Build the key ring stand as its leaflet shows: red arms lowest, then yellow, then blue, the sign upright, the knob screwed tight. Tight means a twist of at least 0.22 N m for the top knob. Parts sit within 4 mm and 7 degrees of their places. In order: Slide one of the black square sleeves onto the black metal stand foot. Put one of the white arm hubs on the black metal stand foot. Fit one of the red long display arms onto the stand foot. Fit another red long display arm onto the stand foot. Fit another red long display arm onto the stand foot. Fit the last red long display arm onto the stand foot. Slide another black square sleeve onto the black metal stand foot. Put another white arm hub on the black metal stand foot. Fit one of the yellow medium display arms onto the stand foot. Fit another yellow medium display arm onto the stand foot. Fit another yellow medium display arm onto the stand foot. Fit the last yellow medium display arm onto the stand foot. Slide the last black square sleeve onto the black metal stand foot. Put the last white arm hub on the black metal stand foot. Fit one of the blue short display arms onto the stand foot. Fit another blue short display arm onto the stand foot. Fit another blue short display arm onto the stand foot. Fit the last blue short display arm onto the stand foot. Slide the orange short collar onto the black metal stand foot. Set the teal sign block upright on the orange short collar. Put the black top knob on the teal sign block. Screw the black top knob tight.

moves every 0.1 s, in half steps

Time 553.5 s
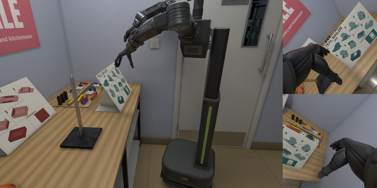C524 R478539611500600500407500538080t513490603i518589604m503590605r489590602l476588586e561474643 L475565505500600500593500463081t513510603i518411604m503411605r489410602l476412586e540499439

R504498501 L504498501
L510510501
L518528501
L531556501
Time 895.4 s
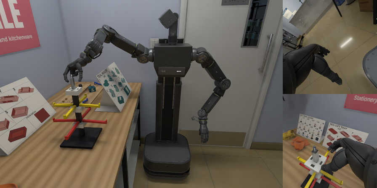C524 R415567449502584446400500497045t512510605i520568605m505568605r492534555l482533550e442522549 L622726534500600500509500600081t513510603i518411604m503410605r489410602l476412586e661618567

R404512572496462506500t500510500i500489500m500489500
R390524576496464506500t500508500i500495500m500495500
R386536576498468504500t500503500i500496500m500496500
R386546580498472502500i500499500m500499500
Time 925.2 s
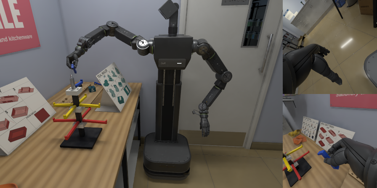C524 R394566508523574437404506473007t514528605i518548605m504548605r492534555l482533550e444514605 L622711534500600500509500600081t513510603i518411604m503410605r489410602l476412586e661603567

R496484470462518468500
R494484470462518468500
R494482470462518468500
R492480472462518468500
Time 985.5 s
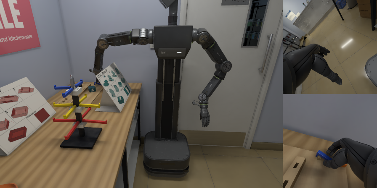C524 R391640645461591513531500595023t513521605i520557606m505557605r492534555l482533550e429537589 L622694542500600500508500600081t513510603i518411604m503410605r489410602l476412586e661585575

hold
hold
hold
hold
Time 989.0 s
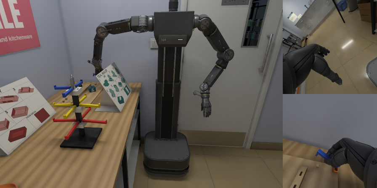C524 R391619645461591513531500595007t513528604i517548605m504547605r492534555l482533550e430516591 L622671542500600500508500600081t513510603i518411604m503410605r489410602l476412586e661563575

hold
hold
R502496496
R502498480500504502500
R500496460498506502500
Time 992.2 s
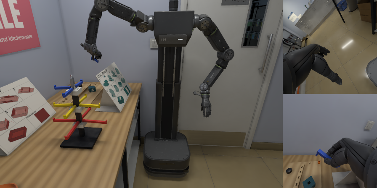C524 R405571596463582544554481582007t513528604i517548605m504547605r492534555l482533550e438474554 L622671542500600500508500600081t513510603i518411604m503410605r489410602l476412586e661563575

B515500500
R502500496 B523500500
B531501500
B538501500
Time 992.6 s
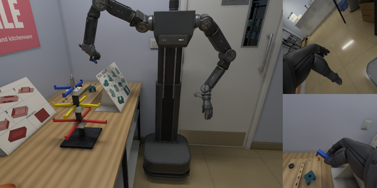C524 R404571585463582544554481582007t513528604i517548605m504547605r492534555l482533550e438474544 L621671531500600500508500600081t513510603i518411604m503410605r489410602l476412586e660563566

L502500496 B544500500
B550500499
B554501499
B558501500
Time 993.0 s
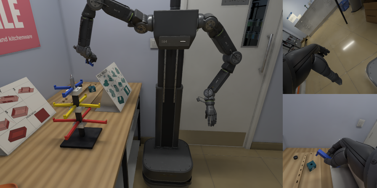C524 R402571562463582544555481582007t513528604i517548605m504547605r492534555l482533550e436474523 L619671508500600500508500600081t513510603i518411604m503410605r489410602l476412586e658563544

B561501500
B562501500
B563501500
R502498502 B563500499
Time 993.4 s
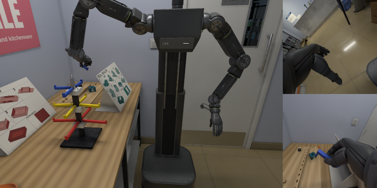C524 R400571534463581544555481581007t513528604i517548605m504547605r492534555l482533550e434474496 L617671480500600500508500600081t513510603i518411604m503410605r489410602l476412586e657563517

B562500499
B559501500
B556501500
B551501500
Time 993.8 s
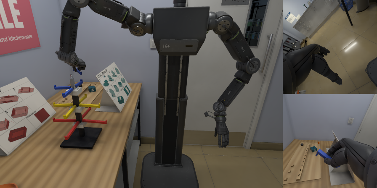C524 R398571509463581545555480581007t513528604i517548605m504547605r492534555l482533550e432474470 L615671454500600500509500600081t513510603i518411604m503410605r489410602l476412586e654563490

B546501500
B540500500
B533500499
B526500500
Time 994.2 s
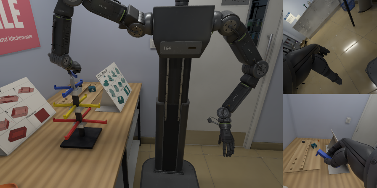C524 R397571492463581545555480581007t513528604i517548605m504547605r492534555l482533550e431474452 L614671437500600500509499600081t513510603i518411604m503410605r489410602l476412586e653563473

B519500500
B511500500
hold
hold
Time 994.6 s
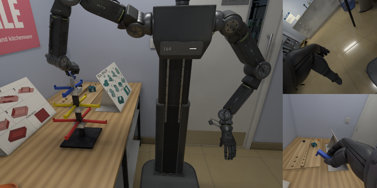C524 R396571488463581545555480581007t513528604i517548605m504547605r492534555l482533550e430474447 L613671434500600500509500600081t513510603i518411604m503410605r489410602l476412586e653563467

hold
hold
hold
R512490484496498500500
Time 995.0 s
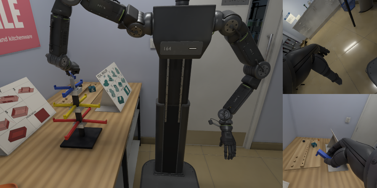C524 R397571489463582544555481581007t513528604i517548605m504547605r492534555l482533550e430474447 L613671434500600500509500600081t513510603i518411604m503410605r489410602l476412586e653563467

R526480472492494500500e516464506
R544460458488490500500e526436528
R560442450484484496500e536416552
R572424442482478492500e544402578
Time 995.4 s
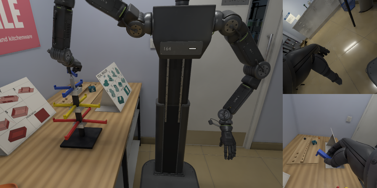C524 R403565481461585536549486586007t513528604i517548605m504547605r492534555l482533550e434466449 L613671434500600500509500600081t513510603i518411604m503410605r489410602l476412586e652563467

R582416436480474488500e548404600
R588420432480470484500e552416602
R594430430480466482500e548436598
R596448428482464478500e534460582
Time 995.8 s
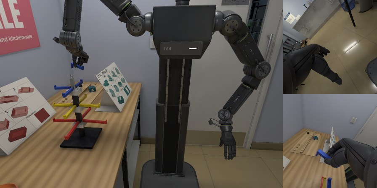C524 R417553469463591520533493594007t513528604i517548605m504547605r492534555l482533550e442452464 L613671434500600500509500600081t513510603i518411604m503410605r489410602l476412586e653563467

R594468426484464476500e518480556
R588494422486464476500
R578516418488466476500
R562538414492472476500e466536458
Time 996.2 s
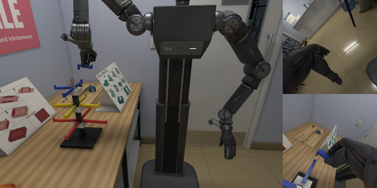C524 R431552456472596507513497599007t513528604i517548605m504547605r492534555l482533550e443450470 L614671434500600500509500600081t513510603i518411604m503410605r489410602l476412586e653563467

R546552412496476476500e456552436
R524556414498482478500e454560432
R508552422500488482500e466554430
R494542436502492486500e482540434
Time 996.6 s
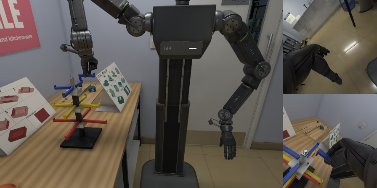C524 R434561443482598504504496600007t513528604i517548605m504547605r492534555l482533550e437458460 L613671434500600500509500600081t513510603i518411604m503410605r489410602l476412586e652563467

R488530450e492528448
R490518468500498494500e496518468
hold
hold
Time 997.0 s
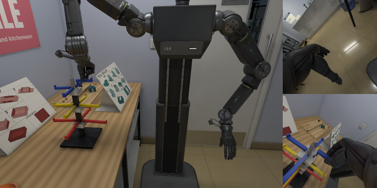C524 R433564437485599505502495600007t513528604i517548605m504547605r492534555l482533550e435462453 L613671434500600500509500600081t513510603i518411604m503410605r489410602l476412586e653563467

hold
hold
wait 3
R498512502
R494524500500498502500
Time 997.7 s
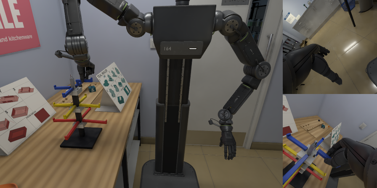C524 R433564437486599505502496600007t513528604i517548605m504547605r492534555l482533550e435462453 L613671434500600500509500600081t513510603i518411604m503410605r489410602l476412586e653563467

R494534500
R496536500
R500526500
R502514502500500500500
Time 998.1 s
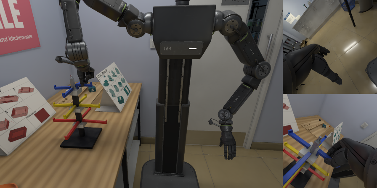C524 R432570437485599505501495600007t513528604i517548605m504547605r492534555l482533550e433466450 L613671434500600500509500600081t513510603i518411604m503410605r489410602l476412586e653563467

hold
hold
hold
R500508502
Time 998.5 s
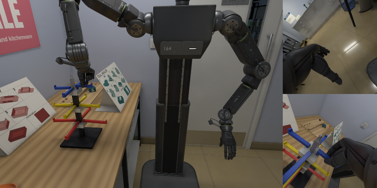C524 R432570437485599505501495600007t513528604i517548605m504547605r492534555l482533550e433467450 L613671434500600500509500600081t513510603i518411604m503410605r489410602l476412586e653563467

R500518502
hold
R500510502
hold
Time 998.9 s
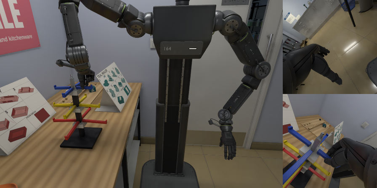C524 R432573437485599505501495600007t513528604i517548605m504547605r492534555l482533550e432469449 L613671434500600500509500600081t513510603i518411604m503410605r489410602l476412586e653563467

hold
R502500502
hold
Rt499501500i501500500m499500500
Rm499500500
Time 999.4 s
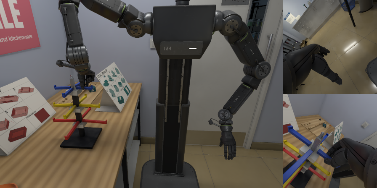C524 R432573437485599505501495600009t513527605i517549605m503548605r492534555l482533550e432469449 L613671434500600500509500600081t513510603i518411604m503410605r489410602l476412586e653563467

Rt500499500i499500500m500501500
Ri499501500
Rt500499500i499502500m501502500
Rt500498500i500502500m500502500
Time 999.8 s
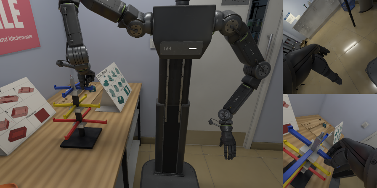C524 R432573437485599505501495600012t513526605i516551606m504550605r492534555l482533550e432469449 L613671434500600500509500600081t513510603i518411604m503410605r489410602l476412586e653563467

R502496502t500495500i500506500m500507500
R504484500i502506500m501507500e508486500
R506470500t500497500e514474506
R506460500i503502500
